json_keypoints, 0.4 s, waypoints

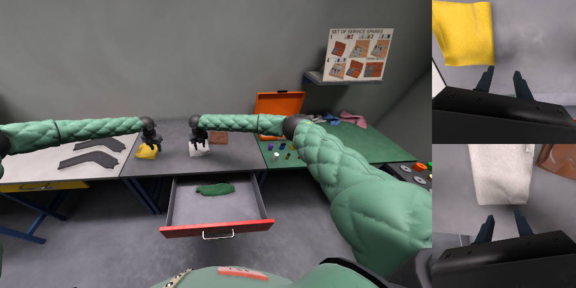R 829 42 891, 4 -2 -100, 36 -93 3, 43. L 834 329 890, 4 2 -100, -31 -95 -3, 43. Base. Head -5 44. Camera 149 -3 1580, 71 -6 -70, -9 -100 0
{"right": {"points": [824.0, 44.9, 1010.4, 817.5, 72.0, 889.4, 840.1, 12.8, 891.6]}, "left": {"points": [828.2, 326.4, 1010.1, 823.8, 299.0, 889.2, 843.2, 358.7, 891.3]}, "base": [0.0, 0.0, 0.000], "head": [-0.087, 0.767]}

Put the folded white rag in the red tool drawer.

{"right": {"points": [892.8, 114.5, 981.4, 889.6, 142.4, 860.5, 896.2, 79.3, 862.5]}, "left": {"points": [897.8, 367.5, 981.5, 896.3, 340.4, 860.5, 899.6, 403.0, 862.7]}, "head": [-0.090, 0.769]}
